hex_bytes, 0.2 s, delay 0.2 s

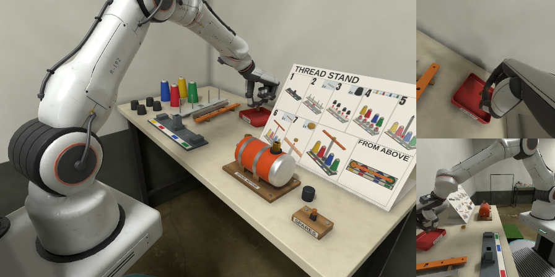R 213 369 999, 8 100 5, 86 -10 50, 0, tips 24 53 154, 26 77 156, 9 64 89, -14 61 79, -31 59 72. Base. Camera 431, -1 46 89, 100 1 0

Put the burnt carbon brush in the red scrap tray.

8067FE865800800800FFF800800800800800800800800800800800800800800800800800800
